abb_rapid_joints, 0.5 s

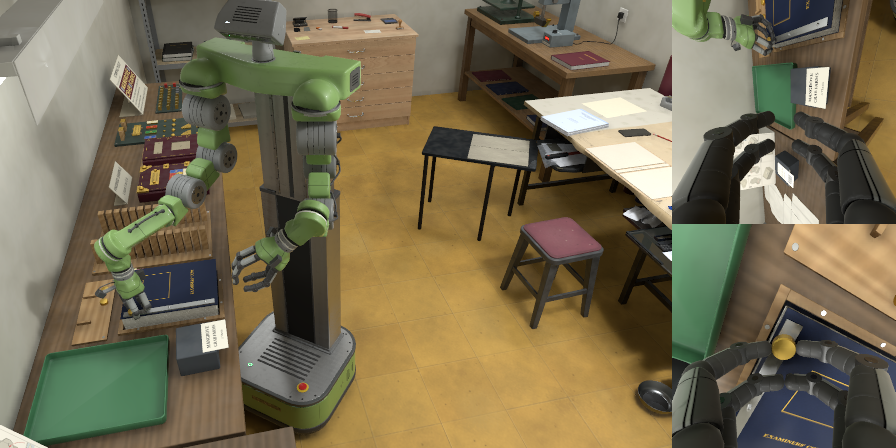R joints 0 -5 67 33 43 -122 154, 527 -192 46, -5 2 -100, -38 -93 0, 23, tips 19 -19 131, 18 20 131, -18 8 126, -18 -8 126. L joints 26 -34 76 87 103 -138 0, 471 185 278, 46 -59 -67, -41 52 -75, 20, tips 18 18 147, 18 -18 146, -18 -18 146, -18 18 147. Torso joints 766. Base. Camera 1285 895 1208, -72 -38 -58, -46 89 -1
T_ROB_R: MoveAbsJ [0.0,-4.9,66.9,33.3,43.2,-121.7,154.1], vmax, fine, tool0;
T_ROB_R: g_MoveTo 22.7;
T_ROB_R: Set_thumb [18.6,-19.0,131.5];
T_ROB_R: Set_index [18.4,19.7,131.0];
T_ROB_R: Set_middle [-18.4,8.0,126.1];
T_ROB_R: Set_ring [-18.4,-7.8,125.9];
T_ROB_L: MoveAbsJ [26.2,-33.5,75.9,87.2,102.6,-138.0,0.1], vmax, fine, tool0;
T_ROB_L: g_MoveTo 20.1;
T_ROB_L: Set_thumb [18.4,17.9,146.6];
T_ROB_L: Set_index [18.4,-18.2,146.4];
T_ROB_L: Set_middle [-18.4,-18.2,146.4];
T_ROB_L: Set_ring [-18.4,17.7,146.8];
Set_torso [765.8];
Set_base [0.0,0.0,0.0];

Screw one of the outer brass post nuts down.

T_ROB_R: MoveAbsJ [0.5,-3.8,60.9,41.4,43.2,-126.1,105.0], vmax, fine, tool0;
T_ROB_R: g_MoveTo 33.8;
T_ROB_R: Set_thumb [18.5,-24.8,130.5];
T_ROB_R: Set_index [18.4,24.7,130.6];
T_ROB_R: Set_middle [-18.4,21.8,129.3];
T_ROB_R: Set_ring [-18.4,-22.2,129.6];
T_ROB_L: MoveAbsJ [26.2,-34.3,77.9,85.9,102.4,-137.8,-0.2], vmax, fine, tool0;
T_ROB_L: g_MoveTo 19.6;
T_ROB_L: Set_thumb [18.4,17.9,146.7];
T_ROB_L: Set_index [18.4,-17.6,147.0];
T_ROB_L: Set_middle [-18.4,-17.6,147.0];
T_ROB_L: Set_ring [-18.4,17.7,147.0];
Set_torso [762.5];
